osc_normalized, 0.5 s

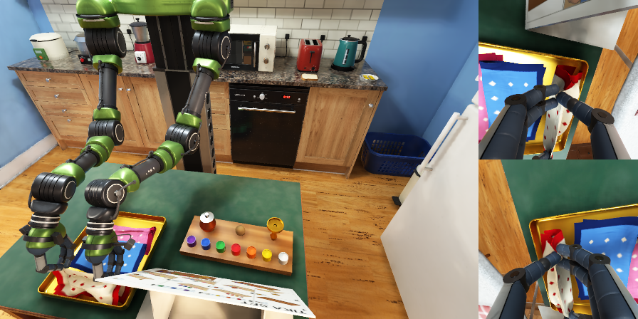R 786 -90 878, 18 0 -98, -98 7 -18, 0, tips 0 -5 142, 12 6 144, -12 5 144. L 785 66 878, 18 0 -98, 98 7 18, 0, tips 0 6 142, 12 -7 144, -12 -7 144. Base. Camera 1037 466 1534, -77 -11 -63, -14 99 0

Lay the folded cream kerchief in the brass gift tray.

[-0.172, 0.000, -0.113, 0.000, 0.113, 0.001, 0.99, 0.000, 0.000, 0.000, 0.000, 0.000, 0.000, 0.000, 0.000, 0.000, -0.166, -0.001, -0.107, -0.001, 0.108, 0.000, 1.00, 0.000, 0.000, 0.000, 0.000, 0.000, 0.000, 0.000, 0.000, 0.000, 0.000, 0.000, 0.000]
